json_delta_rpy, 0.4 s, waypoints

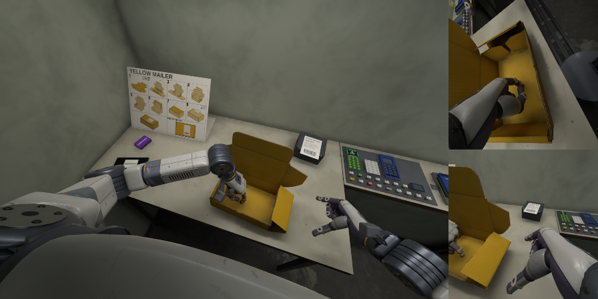R 376 -201 982, 6 57 -82, 100 -10 0, 71, tips 15 -12 123, 15 104 124, 6 43 74, -10 40 66, -22 38 58. L 383 95 894, -9 35 -93, -23 90 36, 0, tips 32 -78 94, 28 -106 122, 5 -40 64, -10 -38 59, -22 -37 54. Head 18 52. Camera 119 24 1534, 59 19 -79, 31 -95 0

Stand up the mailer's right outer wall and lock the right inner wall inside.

{"right": {"position": {"x": 2.3, "y": 20.1, "z": -48.5}, "rotation": {"roll": 8.2, "pitch": -0.5, "yaw": 0.0}, "thumb": {"thumb_x": -0.2, "thumb_y": -0.4, "thumb_z": 0.8}, "index": {"index_x": -0.1, "index_y": 1.5, "index_z": -0.2}, "middle": {"middle_x": -0.1, "middle_y": -0.1, "middle_z": -0.3}, "ring": {"ring_x": -0.1, "ring_y": 0.3, "ring_z": 0.3}, "little": {"little_x": 1.0, "little_y": 1.0, "little_z": 0.7}}, "left": {"position": {"x": -0.3, "y": 1.8, "z": -6.8}, "rotation": {"roll": 1.7, "pitch": 0.5, "yaw": 0.3}, "thumb": {"thumb_x": -0.1, "thumb_y": -0.2, "thumb_z": -0.1}, "index": {"index_x": 0.0, "index_y": -7.4, "index_z": -2.3}, "middle": {"middle_x": 0.0, "middle_y": 0.4, "middle_z": 0.3}, "ring": {"ring_x": -0.1, "ring_y": -0.2, "ring_z": -0.3}, "little": {"little_x": 0.2, "little_y": 0.0, "little_z": -0.1}}}
